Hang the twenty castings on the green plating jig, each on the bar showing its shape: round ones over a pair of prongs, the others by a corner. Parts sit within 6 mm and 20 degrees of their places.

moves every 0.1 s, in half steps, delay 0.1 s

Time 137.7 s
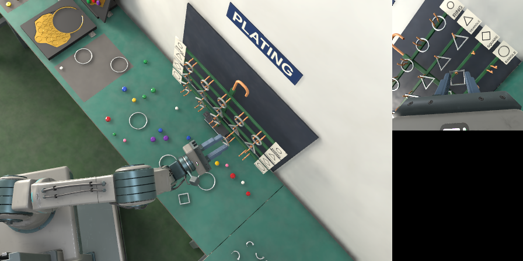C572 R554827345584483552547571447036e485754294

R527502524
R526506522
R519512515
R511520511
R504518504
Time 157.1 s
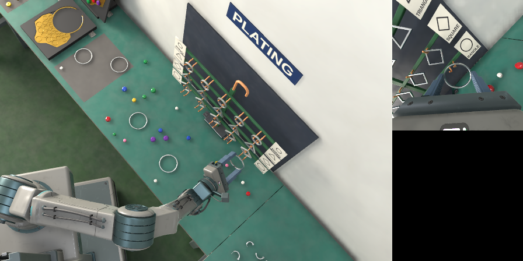C572 R570848333573524564534568436066e486762271

R511520511
R504518504
R501512501
R500506500
hold
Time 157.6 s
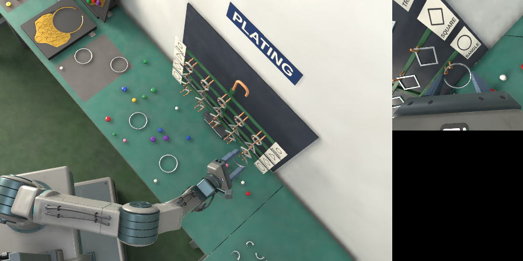C572 R572852335573524564534569436066e488765272

hold
R500500500500500500515
hold
hold
hold
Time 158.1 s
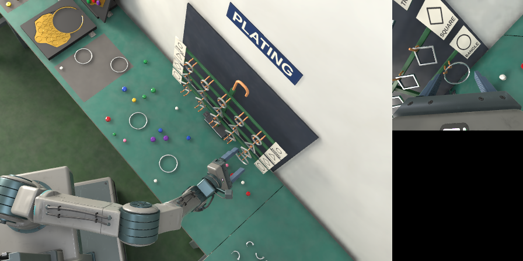C572 R572852335573524564534569436081e488765272

hold
hold
R489496489
R477492480499500501500
R466496480493502507500
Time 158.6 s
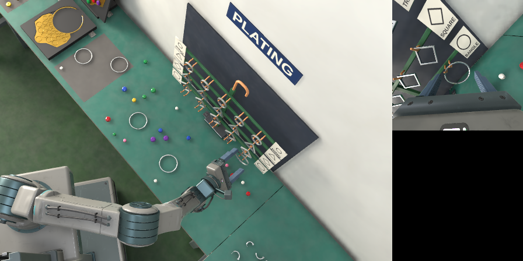C572 R570852333573525564534568435081e487763271

R460502492485502513500
R453508499476502519500
R448510499471502524500
R439510499471502527500
R435510501471502527500
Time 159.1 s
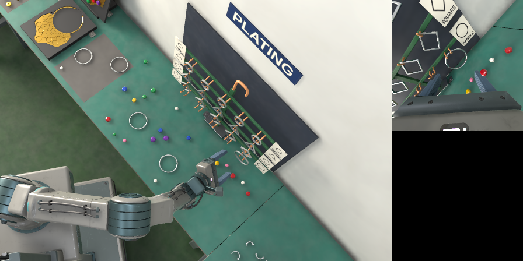C572 R557853332567549555521559422081e481748277

R431510505469502529500
R428510505469500529500
R424510506471500530500
R424512503471498530500
R424512506473498530500
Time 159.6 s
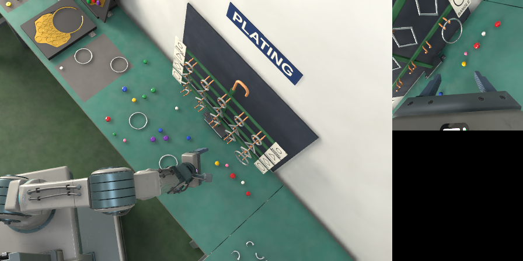C572 R538856333551577538508540409081e472734291

R424512506473498530500
R425512505472496531500
R429510503472496531500
R435508501475496531500
R438506501475496531500
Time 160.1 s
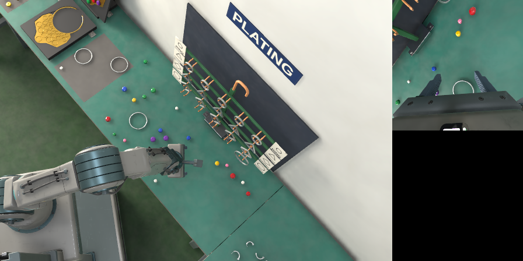C572 R519859334526595519502519402081e466728299

R446506498475496531500
R455506498475496531500
R469510497479496527500
R482510499486496520500
R490510499
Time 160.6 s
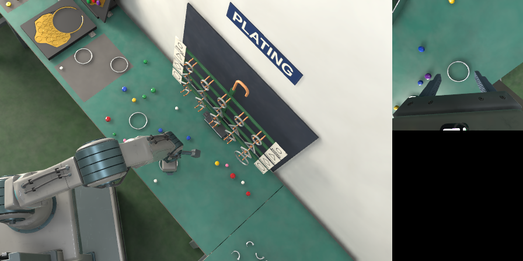C572 R509861334501600501503501400081e468730303

R496508499
hold
hold
hold
R500514500499500501500
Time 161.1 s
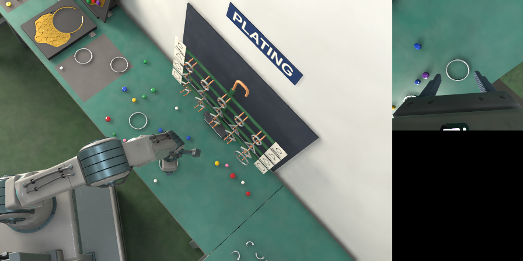C572 R508862334500600500504500400081e468731303

R500530500
R500538500
R500534500
R500524500
R500514500
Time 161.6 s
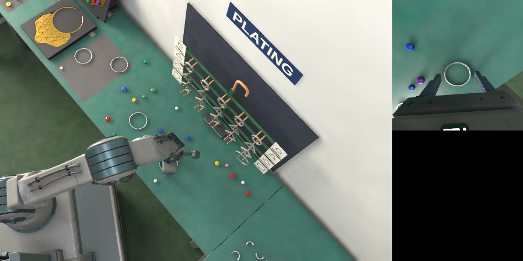C572 R508870334500600499503499400081e472736306

R500506500
hold
hold
R500498500500500500475
hold
R500500500
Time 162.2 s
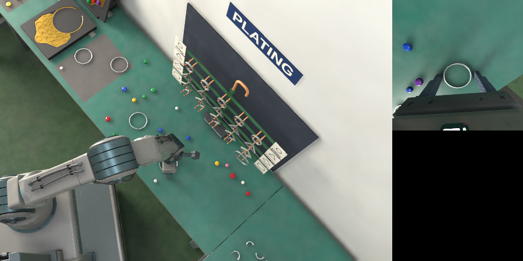C572 R508870334500600500504500400067e473737306

hold
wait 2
R500486500
R501474501501500499500
R504468504510502490500
R509470506517502483500
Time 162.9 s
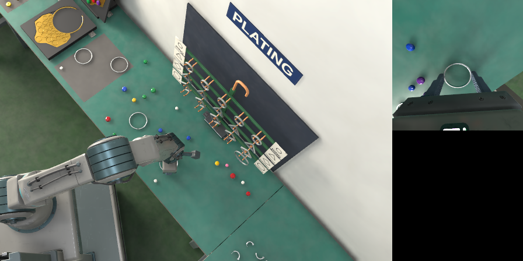C572 R508867334501600501503501400066e470733305

R516470507522502474500
R526470508525504471500
R533474512527504470500
R541476515528504471500
R548482517529504470500
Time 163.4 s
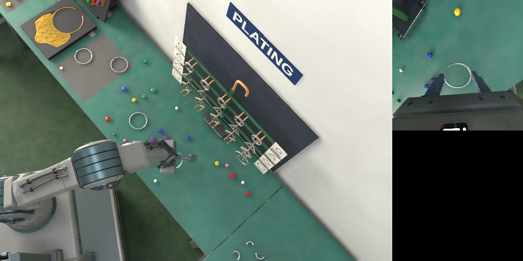C572 R514860336525595521503521402066e466727299

R552486515529504470500
R557490514529502470500e521520487
R560492514528502471500e525526486
R558492512528502471500e530532481
R558488509529504470500e532536476
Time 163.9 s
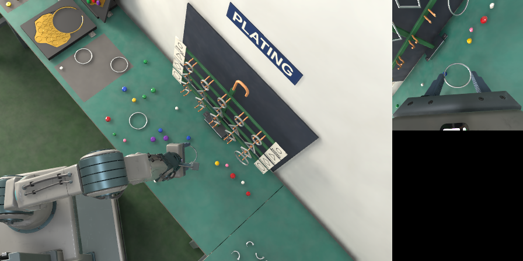C572 R529857340548577542509543410066e471733295

R557484508529502470500
R555484507528502471500
R552482504528502471500
R548480505529502470500
R542480505528500471500
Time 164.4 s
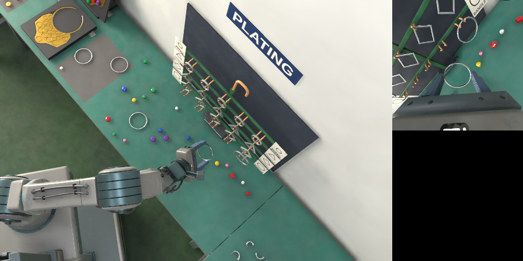C572 R543853342566549557521560423066e480744288

R537482505525500474500
R530484507520500480500
R523488508515500487500
R514494508
R509498506503500497500
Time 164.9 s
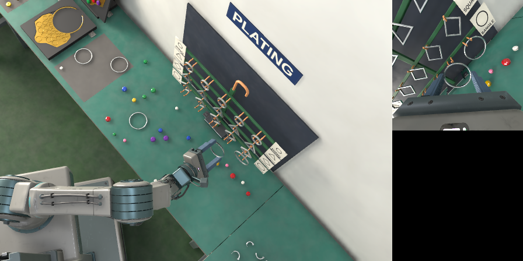C572 R552849343572525564533569435066e484753284

hold
hold
hold
R510498510
R521494518
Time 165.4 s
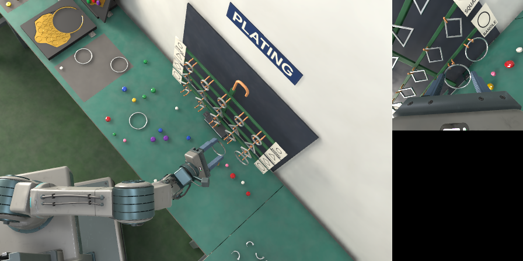C572 R552849344573525564534569435066e485754284

R527498524
R526504522
R519514518
R513518513
R504518504
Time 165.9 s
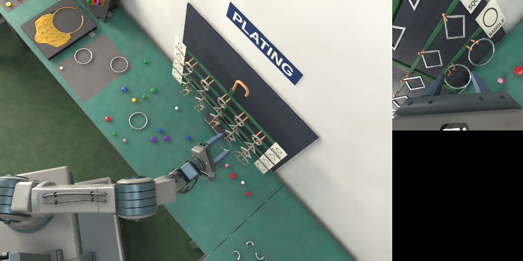C572 R559850349573525564534569436066e487757288

R503512500
hold
hold
hold
R497504500499498501515
hold
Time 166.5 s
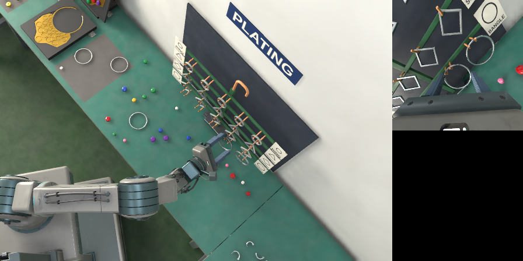C572 R559851350573524564534569436066e487759288

hold
hold
hold
hold
R490496490
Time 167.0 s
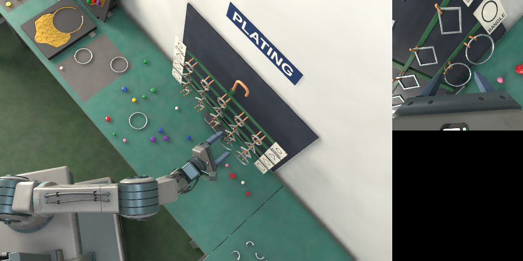C572 R559852350572525565534568436081e487759288

R477494480
R463494483493500507500
R453500493485500516500
R441504503478500523500
R431508505476498527500
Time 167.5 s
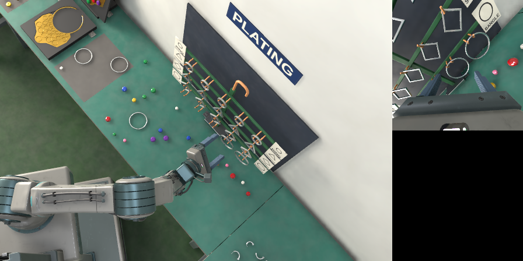C572 R550852347570534563529566431081e483749289

R424508512475498529500
R418510518472498529500
R410512526471496530500
R406512531472496531500
R403512536472496531500
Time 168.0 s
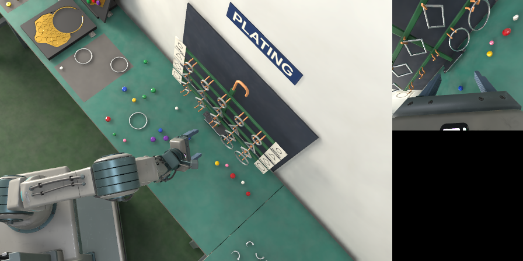C572 R529854352556565552515554417081e471734301

R403512542472494529500
R401512543472494529500
R403510545472496531500
R404508546472496531500
R408508545472496529500
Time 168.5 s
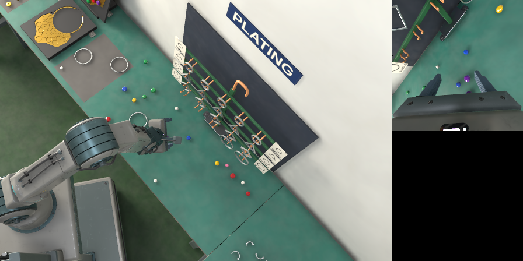C572 R504857363533588535506535407081e457725318

R415508540471496527500
R421508537469496529500
R432508532471498527500
R444510526471498524500
R459512516475498520500
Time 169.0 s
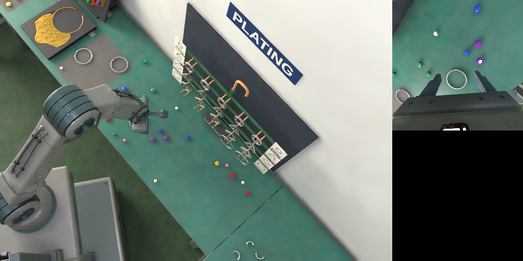C572 R483859373509599512503511401081e447726335

R477514509480500514500
R490512502490500507500
R496508501
R499504499
R500502500
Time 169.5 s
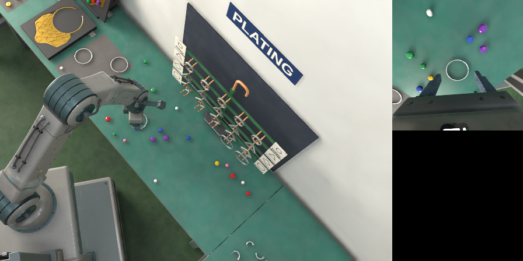C572 R479862375500600500503500400081e447729339

hold
hold
R501514501
R503530500
R503538500
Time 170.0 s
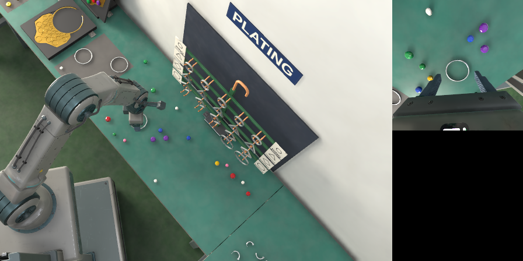C572 R479865375500600500504500400081e448731341

R500534500
R500524500500500500500
R500514500
R500506500
hold
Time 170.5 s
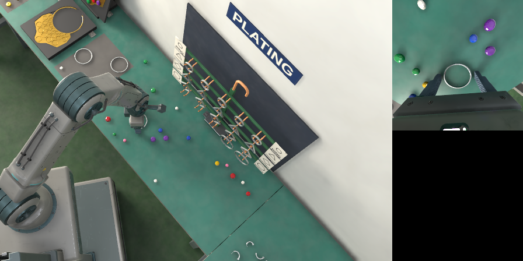C572 R479870375500600500503500400081e450735343

hold
R500500500500500500475
hold
hold
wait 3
R500486500
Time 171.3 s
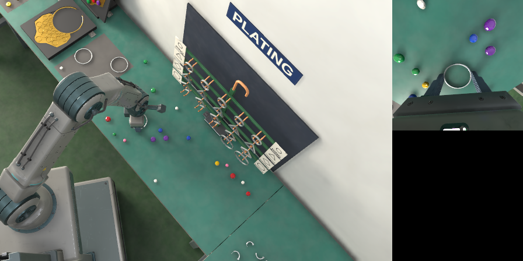C572 R479870375500600500503500400067e450735343

R500472500
R504466499508502494500
R511470497517502489500
R524470496525504480500
R534470494529504476500
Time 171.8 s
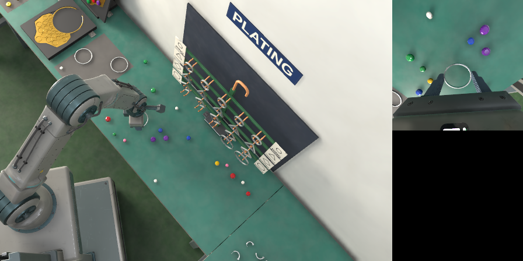C572 R482863374508599510502510401067e448728337

R545472491529504473500
R558476487528504471500
R569482484527504470500
R578488481527502470500
R582492479527502470500
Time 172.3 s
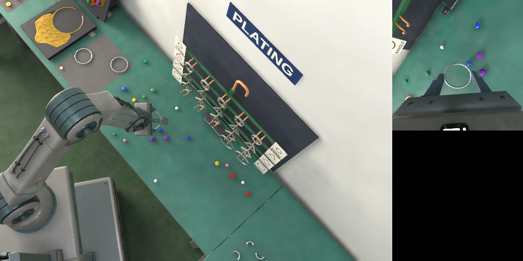C572 R497858371533588533505534406067e452726327

R585492477528502469500
R583490475528502469500e549528470
R579488474528502469500e549532470
R578486475528504469500
R575484475529504470500
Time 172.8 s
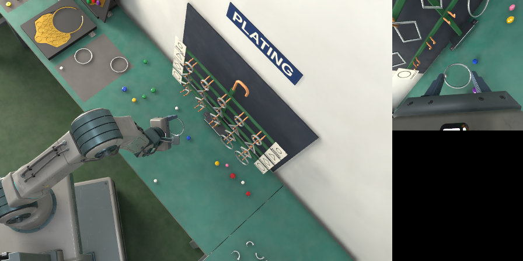C572 R519855364556565551515553416067e466733318

R569482475528502471500
R565480477528502471500
R561478481528502471500
R554480485527502473500
R541484493522502477500
